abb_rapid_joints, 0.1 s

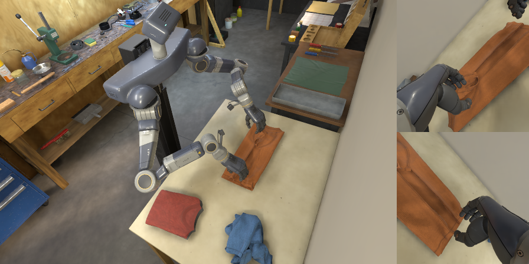R joints 56 57 -87 111 38 -74 36, 482 -151 874, 0 0 -100, 97 26 0, 35, tips 15 22 124, 21 72 125, 4 72 125, -13 72 122, -28 74 109. L joints 54 60 -90 118 36 -78 47, 449 126 887, 0 0 -100, -97 24 0, 35, tips 15 -22 124, 21 -72 126, 4 -72 125, -12 -72 121, -27 -75 110. Torso joints 543. Base. Camera 724 -708 1859, -41 53 -75, 85 51 -10
T_ROB_R: MoveAbsJ [55.7,56.8,-86.7,111.4,37.6,-74.0,36.2], vmax, fine, tool0;
T_ROB_R: g_MoveTo 34.8;
T_ROB_R: Set_thumb [15.0,22.2,123.9];
T_ROB_R: Set_index [20.8,71.9,125.0];
T_ROB_R: Set_middle [3.8,72.1,124.9];
T_ROB_R: Set_ring [-12.6,72.3,121.6];
T_ROB_R: Set_little [-27.8,74.2,109.3];
T_ROB_L: MoveAbsJ [53.5,60.0,-89.6,118.5,36.4,-78.3,46.8], vmax, fine, tool0;
T_ROB_L: g_MoveTo 34.8;
T_ROB_L: Set_thumb [15.1,-22.3,124.0];
T_ROB_L: Set_index [21.2,-72.2,125.7];
T_ROB_L: Set_middle [4.1,-72.0,125.2];
T_ROB_L: Set_ring [-12.4,-72.4,121.5];
T_ROB_L: Set_little [-27.3,-74.9,109.6];
Set_torso [543.1];
Set_base [0.0,0.0,0.0];

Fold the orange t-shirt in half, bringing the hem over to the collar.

T_ROB_R: MoveAbsJ [57.9,58.1,-87.9,111.6,42.1,-70.6,30.3], vmax, fine, tool0;
T_ROB_R: g_MoveTo 35.0;
T_ROB_R: Set_thumb [15.1,21.9,124.0];
T_ROB_R: Set_index [20.7,72.0,125.0];
T_ROB_R: Set_middle [3.8,72.2,125.0];
T_ROB_R: Set_ring [-12.6,72.9,121.6];
T_ROB_R: Set_little [-27.8,74.4,109.3];
T_ROB_L: MoveAbsJ [51.4,61.1,-88.8,115.8,39.7,-74.9,41.8], vmax, fine, tool0;
T_ROB_L: g_MoveTo 35.1;
T_ROB_L: Set_thumb [15.2,-22.0,124.0];
T_ROB_L: Set_index [21.2,-72.1,125.8];
T_ROB_L: Set_middle [4.1,-72.1,125.2];
T_ROB_L: Set_ring [-12.5,-72.1,121.5];
T_ROB_L: Set_little [-27.2,-74.7,109.6];
Set_torso [544.3];
